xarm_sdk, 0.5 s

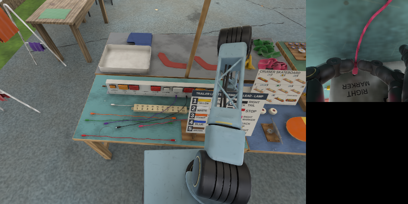R 687 -284 880, 34 15 -93, 7 98 19, 4, tips 0 -17 158, 30 94 177, 0 10 161, -30 94 176. Base. Head -2 57. Camera 11 201 1908, 55 -2 -83, -3 -100 0
arm.set_servo_cartesian([687.0, -283.7, 879.8, 168.7, 18.6, 172.4])
arm.set_gripper_position(23)
arm.move_thumb(0.0, -17.4, 158.2)
arm.move_index(30.3, 93.9, 177.0)
arm.move_middle(0.0, 10.1, 161.0)
arm.move_ring(-30.3, 93.7, 176.0)
base.move(0.0, 0.0, 0.0)
head.move(-1.6, 56.6)

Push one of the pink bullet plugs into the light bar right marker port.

arm.set_servo_cartesian([692.4, -283.1, 877.9, 168.7, 18.6, 172.5])
arm.set_gripper_position(0)
arm.move_thumb(0.0, -8.3, 153.1)
arm.move_index(30.3, 94.9, 176.1)
arm.move_middle(0.0, -3.9, 153.1)
arm.move_ring(-30.3, 94.7, 176.0)
base.move(-0.1, 0.0, 0.0)
head.move(-1.7, 56.6)
